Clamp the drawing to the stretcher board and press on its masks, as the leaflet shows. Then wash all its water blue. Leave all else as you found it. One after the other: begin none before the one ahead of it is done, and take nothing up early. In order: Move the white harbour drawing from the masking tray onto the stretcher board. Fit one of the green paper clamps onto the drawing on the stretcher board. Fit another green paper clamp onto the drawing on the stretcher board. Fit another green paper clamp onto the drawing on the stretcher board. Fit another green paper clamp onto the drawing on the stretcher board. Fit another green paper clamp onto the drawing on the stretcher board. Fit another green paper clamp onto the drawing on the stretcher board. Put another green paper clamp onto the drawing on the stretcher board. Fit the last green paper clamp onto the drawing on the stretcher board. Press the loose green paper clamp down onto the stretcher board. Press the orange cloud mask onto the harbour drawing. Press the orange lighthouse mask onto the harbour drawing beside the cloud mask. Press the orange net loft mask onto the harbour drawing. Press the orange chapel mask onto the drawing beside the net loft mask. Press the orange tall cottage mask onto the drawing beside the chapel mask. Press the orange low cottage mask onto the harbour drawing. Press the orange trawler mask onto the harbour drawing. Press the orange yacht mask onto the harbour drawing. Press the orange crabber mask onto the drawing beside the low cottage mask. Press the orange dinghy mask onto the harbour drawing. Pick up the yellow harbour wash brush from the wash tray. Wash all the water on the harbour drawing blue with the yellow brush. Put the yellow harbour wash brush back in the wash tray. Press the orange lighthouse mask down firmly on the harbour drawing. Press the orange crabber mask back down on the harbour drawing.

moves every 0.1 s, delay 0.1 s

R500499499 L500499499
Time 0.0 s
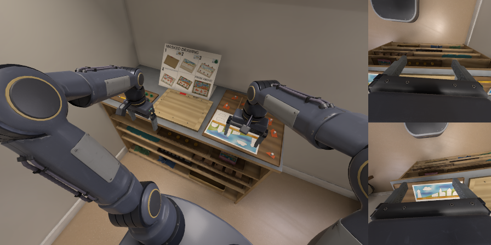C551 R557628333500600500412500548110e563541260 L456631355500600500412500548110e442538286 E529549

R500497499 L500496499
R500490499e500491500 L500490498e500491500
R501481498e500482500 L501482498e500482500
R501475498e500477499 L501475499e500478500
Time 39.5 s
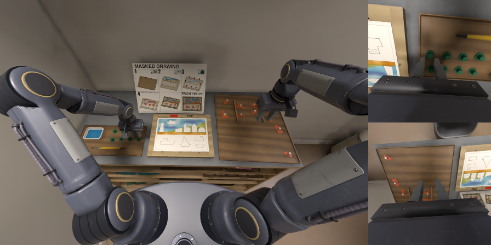C558 R582630337500600500400500500030e574536268 L436683348500600500400500503022e414561307 E500556

L499522499
L499523499
L500517499
L500509499
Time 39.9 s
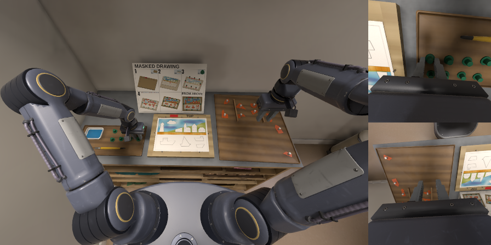C558 R582630337500600500400500500030e574536268 L435692348500600500400500502022e415567312 E500556

hold
hold
L500499500500500500478
hold
hold
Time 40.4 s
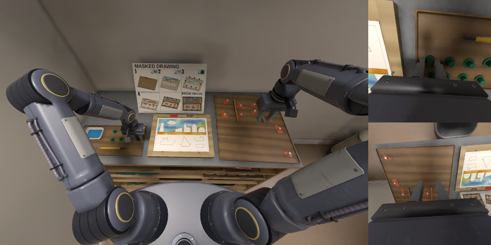C558 R582630337500600500400500500030e574536268 L435693348500600500400500503022e415567312 E500556

hold
hold
hold
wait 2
L500486499
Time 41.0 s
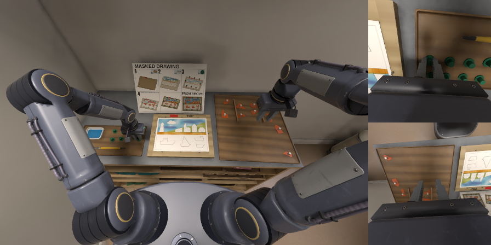C558 R582630337500600500400500500030e574536268 L435693348500600500400500503014e415567312 E500556

L501471499
L506461501
L515463504
L530475511
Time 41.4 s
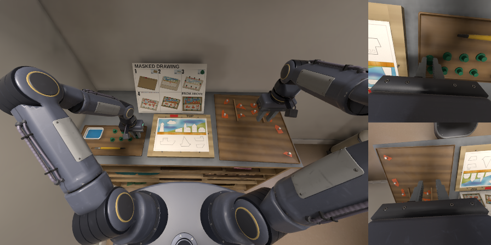C558 R582630337500600500400500500030e574536268 L436683348500600500400500502014e415561307 E500556

L544488517e519503515
L550497520
L550500520
L552501520
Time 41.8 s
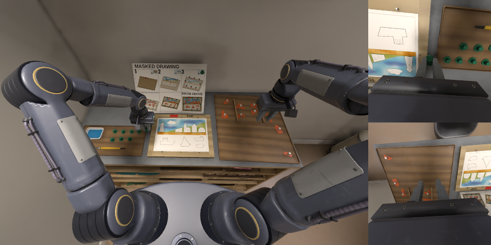C558 R582630337500600500400500500030e574536268 L452676355500600500400500502014e422560310 E500556

L552501521
L551501520
L551500520
L551500520
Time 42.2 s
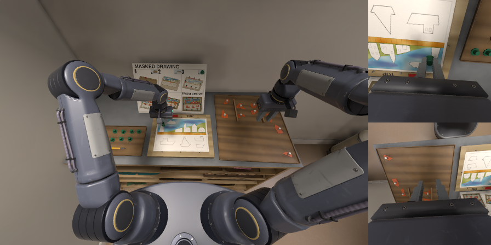C558 R582630337500600500400500500030e574536268 L475677364500600499400500502014e436566320 E500556

L552500521e534522516
L551501520e535524515
L551501520e538526513
L551500520e540527510
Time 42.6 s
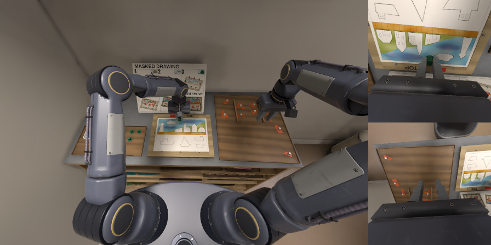C558 R582630337500600500400500500030e574536267 L499677374500600499400500502014e456577328 E500556

L549500520e540530507
L541500517
L532501513
L518500506
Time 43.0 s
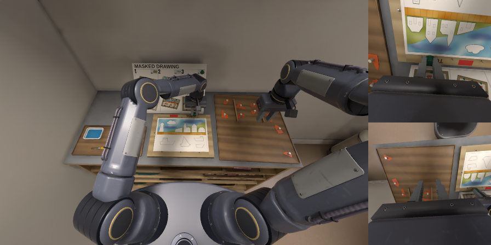C558 R582630337500600500400500500030e574536267 L517677381500600499400500502014e468587329 E500556

L505499501
hold
hold
hold
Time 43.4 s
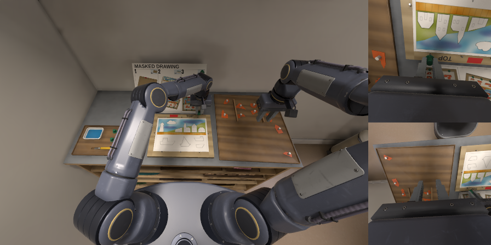C558 R582630337500600500400500500030e574536267 L522678383500600500400500502014e472590329 E500556

hold
hold
L499499500
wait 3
L498509499
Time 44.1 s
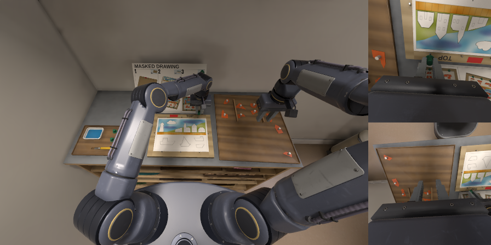C558 R582630337500600500400500500030e574536267 L522678383500600500400500502014e473590329 E500556

L498519500
L498521500
L499516500
L498511499
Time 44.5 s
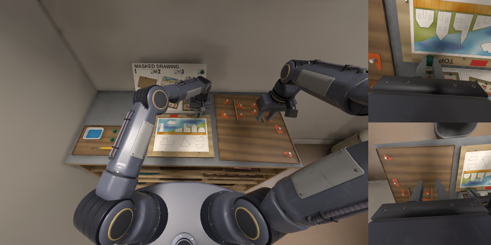C558 R582630337500600500400500500030e574536267 L522685384500600500400500503014e473595330 E500556

L498510499
L499510499
L499510499
hold
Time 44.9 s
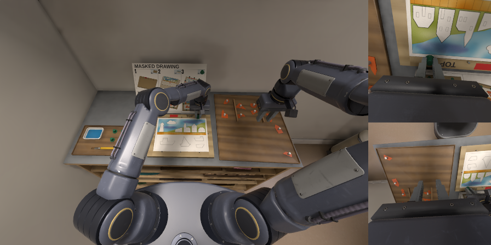C558 R582630337500600500400500500030e574536267 L522689384500600500400500503014e474597331 E500556

L499505499
hold
hold
L499499499
hold
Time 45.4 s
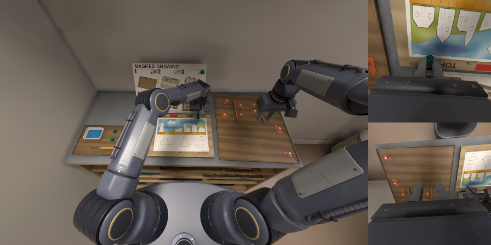C558 R582630337500600500400500500030e574536268 L522689384500600500400500502014e474597331 E500556

hold
hold
L499499500500500500510
L499499500500500500507
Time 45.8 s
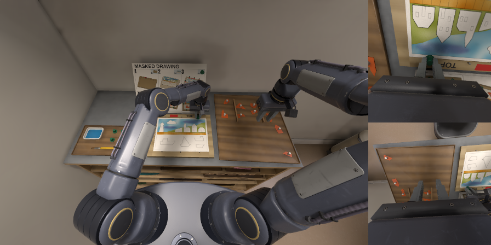C558 R582630337500600500400500500030e574536267 L522689384500600499400500502014e474597331 E500556

hold
hold
hold
hold
L500496498
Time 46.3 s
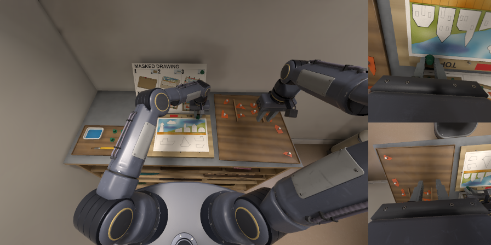C558 R582630337500600500400500500030e574536267 L522689384500600500400500502021e474597331 E500556

L499486498
L495477497
L485471495
L472475492
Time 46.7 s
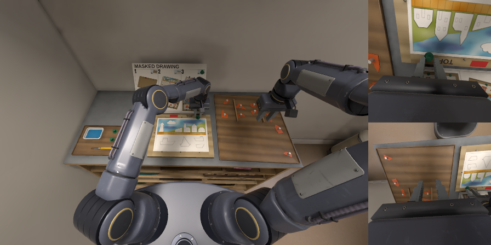C558 R582630337500600500400500500030e574536267 L520683383500600500400500503021e473593330 E500556

L459487489
L452499487500500500500
L449503486
L448503485
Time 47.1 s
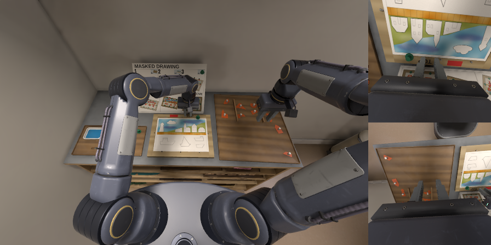C558 R582630337500600500400500500030e574536267 L503678379500600500400500502021e460581329 E500556

L449502486e463485493
L448503486e462488492
L450503486e465489491
L449503485e467490489
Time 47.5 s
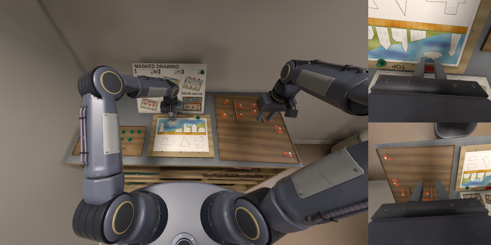C558 R582630337500600500400500500030e574535268 L481680373500600500400500502021e444574326 E500556

L449502485e468491488
L449503486
L448503486
L450503486
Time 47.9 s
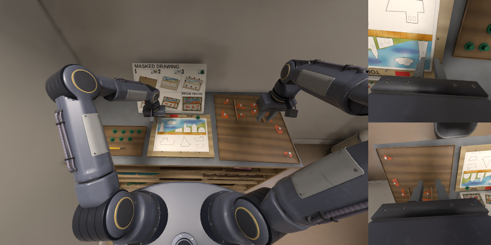C558 R582630337500600500400500500030e574536268 L460681368500600500400500502021e430569320 E500556

L449503486
L453502487
L459502488
L471501491
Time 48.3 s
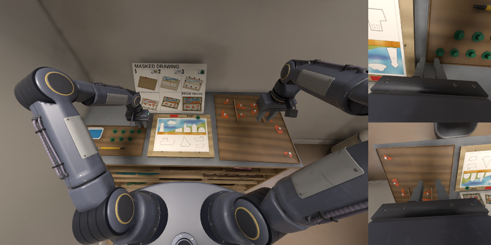C558 R582630337500600500400500500030e574536268 L437683362500600500400500502021e416567312 E500556

L487501496
L497500499
hold
L500499499
hold
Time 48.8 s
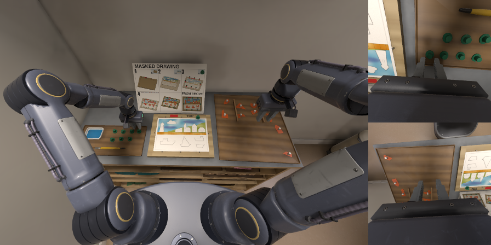C558 R582630337500600500400500500030e574536268 L434683361500600500400500502021e414567311 E500556

hold
L501499499
hold
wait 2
L500511499
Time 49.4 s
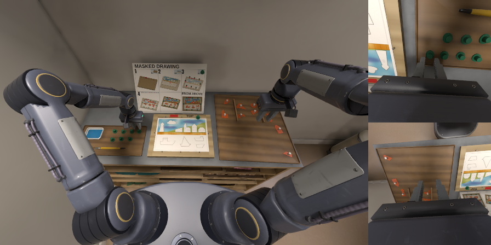C558 R582630337500600500400500500030e574536268 L434683361500600500400500502021e414566311 E500556

L500522499
L500524499
L499517499e498513508
L499509499
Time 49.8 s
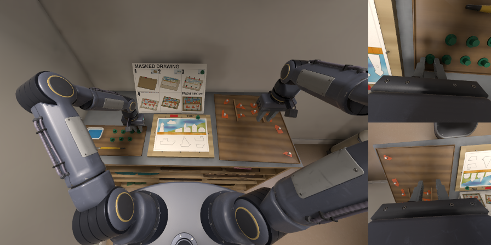C558 R582630337500600500400500500030e574536267 L434691360500600500400500503021e415571315 E500556

hold
L501499499
L501499499500500500479
L500499499
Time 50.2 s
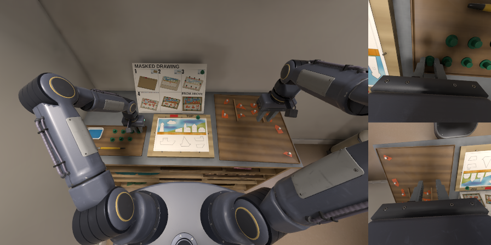C558 R582630337500600500400500500030e574536268 L434693361500600500400500502021e414573316 E500556

hold
hold
hold
hold
L500486499
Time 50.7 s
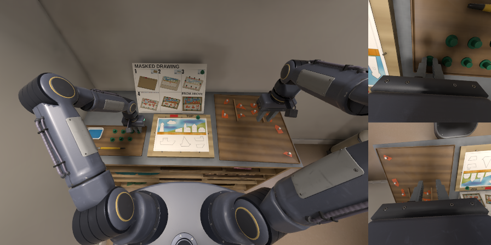C558 R582630337500600500400500500030e574536268 L434693360500600500400500502013e414573316 E500556

L501471499
L507462497
L515463493
L530474487
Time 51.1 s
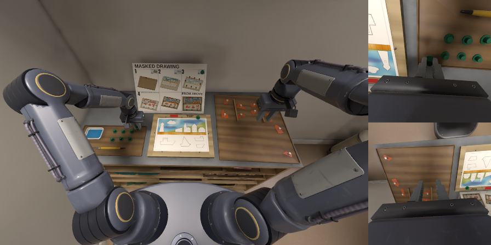C558 R582630337500600500400500500030e574536268 L436681360500600500400500502013e414566311 E500556

L543488482500500500500
L551497480
L551500479e525495507
L552501478e527496508
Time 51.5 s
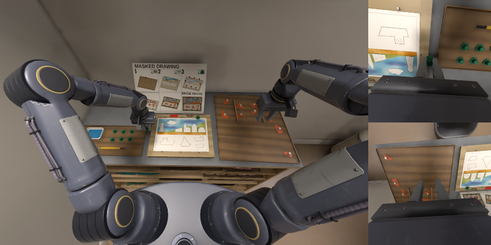C558 R582630337500600500400500500030e574536268 L454676353500600500400500502013e423559309 E500556

L551500478e530496507
L552500479e533497507
L552501479e534499507
L552501478e536500506
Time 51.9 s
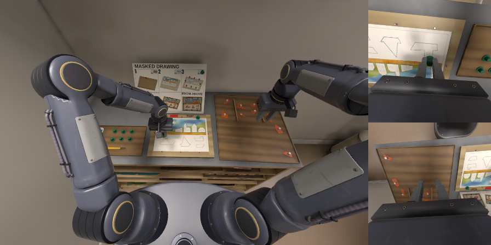C558 R582630337500600500400500500030e574536268 L479677343500600500400500502013e439557313 E500556

L552501478e537501504
L552501479e538502503
L551500479e538503501
L550500479e538504500
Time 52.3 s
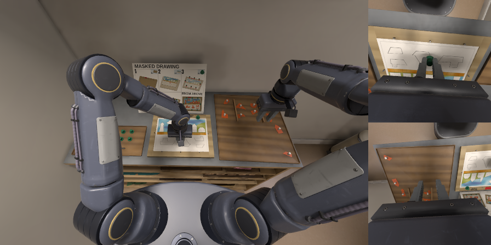C558 R582630337500600500400500500030e574536268 L501677334500600500400500502013e456558314 E500556

L549501480e537505498
L543501482e533506497
L533500485e525505497
L518499491e513503499
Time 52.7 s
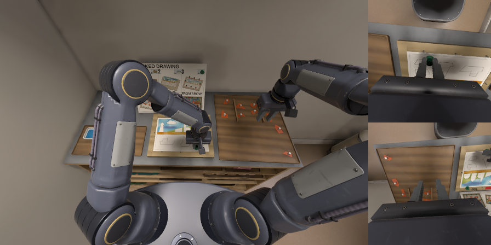C558 R582630337500600500400500500030e574536268 L518678327500600500400500502013e467559313 E500556

hold
hold
L499499500
L500501500
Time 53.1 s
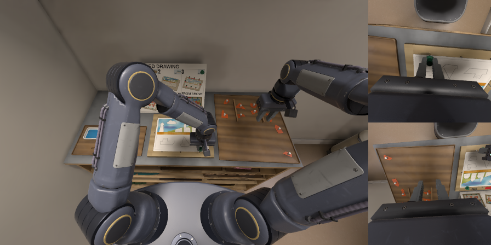C558 R582630337500600500400500500030e574536268 L521678326500600500400500502013e471560313 E500556

L500509500
L499518500
L499519499
L499516499
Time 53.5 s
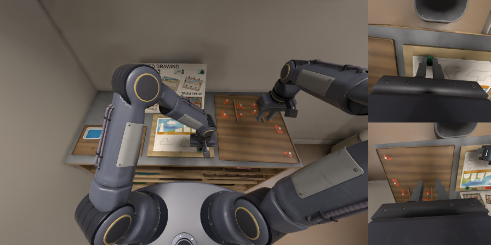C558 R582630337500600500400500500030e574536268 L521684326500600500400500502013e474564315 E500556

L499511499
L499510499
L499510500
L500510499
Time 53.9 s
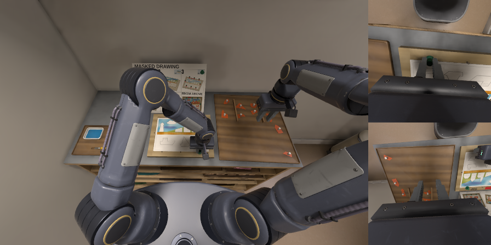C558 R582630337500600500400500500030e574536268 L521688326500600500400500502013e476566315 E500556

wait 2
L500504499
hold
L500499499
hold
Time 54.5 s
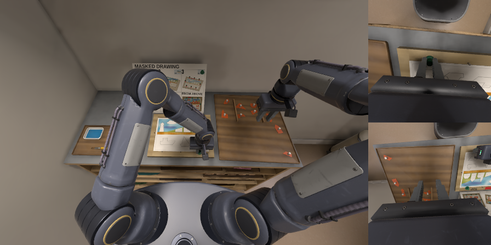C558 R582630337500600500400500500030e574536268 L521689326500600500400500502013e477567316 E500556

hold
hold
L499499499
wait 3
L499499499500500500510
L499499499500500500508
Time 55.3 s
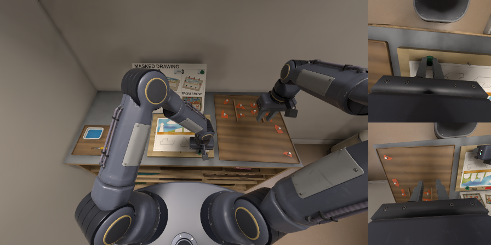C558 R582630337500600500400500500030e574536268 L520689326500600500400500502013e477566316 E500556

hold
hold
hold
L500493499
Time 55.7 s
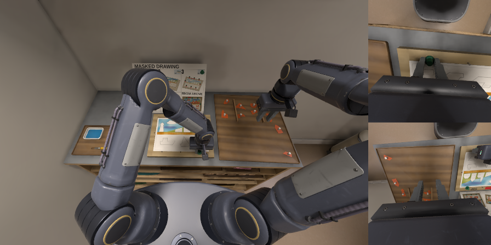C558 R582630337500600500400500500030e574536268 L520689326500600500400500502021e476566316 E500556

L500483499
L493475502
L481472506
L467479511
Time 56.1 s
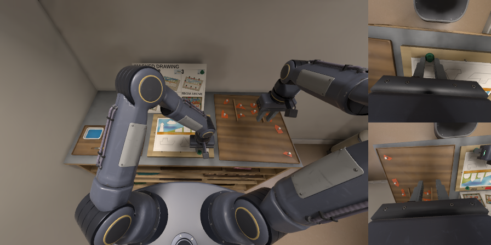C558 R582630337500600500400500500030e573536268 L519682327500600500400500502021e470560313 E500556

L456492514
L450501516
L449503517
L448502517e461500502
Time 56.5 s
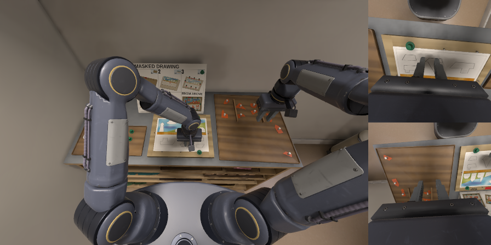C558 R582630337500600500400500500030e574536268 L504678332500600500400500502021e459558314 E500556

L449502516e462501501
L448503517e463502500
L448503517e465503499
L449503517e466504497
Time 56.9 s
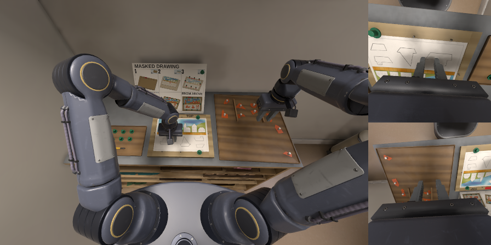C558 R582630337500600500400500500030e574536268 L482680340500600500400500502021e443558314 E500556

L451502516e467505496
L450502517
L450502517
L450503517
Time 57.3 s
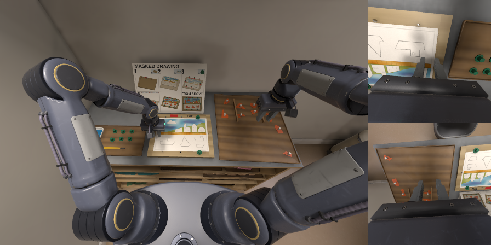C558 R582630337500600500400500500030e574536268 L458681348500600500400500502021e425560312 E500556

L449502517
L450502516
L451502516
L455503515
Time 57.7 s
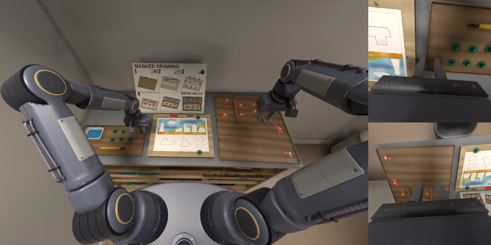C558 R582630337500600500400500500030e574536268 L436682356500600500400500502021e414564309 E500556

L463502512
L476501507
L490500503
hold
